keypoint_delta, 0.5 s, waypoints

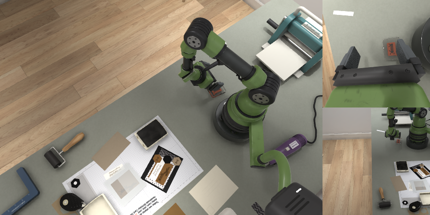R 233 805 501, 68 64 35, 46 0 -89, 94. Camera 870, 3 91 41, 100 -3 0

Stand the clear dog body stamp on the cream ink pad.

R526535474513498481492499506
